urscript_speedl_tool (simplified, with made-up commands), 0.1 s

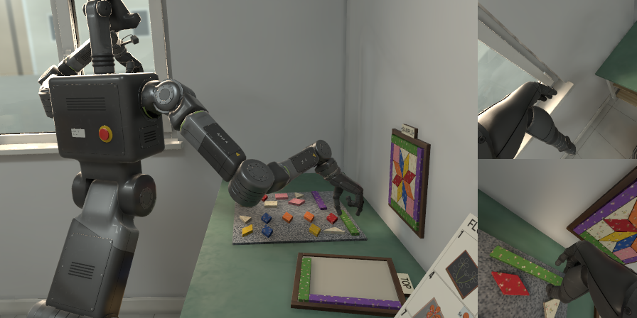R 333 465 1161, -1 100 -2, 99 1 -12, 26, tips 15 19 124, 15 75 126, 6 43 74, -10 40 66, -21 39 59. L -428 48 1609, 0 100 0, -39 0 -92, 96, tips 15 12 123, 21 -106 124, 4 -106 125, -13 -107 122, -28 -104 102. Base. Camera 527, -1 23 97, 100 4 0

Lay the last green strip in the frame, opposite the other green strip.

right: speedl(in_tool([0.067, 0.014, 0.043, -0.01, -0.03, -0.30]), a=5)
right: rq_move(187)
right: set_thumb([0.000, 0.000, 0.000])
right: set_index([0.000, 0.000, 0.000])
right: set_middle([0.000, 0.000, 0.000])
right: set_ring([0.000, 0.000, 0.000])
right: set_little([0.000, 0.000, 0.000])
left: speedl(in_tool([0.000, 0.000, 0.000, 0.00, 0.00, 0.00]), a=5)
left: rq_move(0)
left: set_thumb([0.000, 0.000, 0.000])
left: set_index([0.000, 0.000, 0.000])
left: set_middle([0.000, 0.000, 0.000])
left: set_ring([0.000, 0.000, 0.000])
left: set_little([0.000, 0.000, 0.000])
set_base([0.000, 0.000, 0.00])
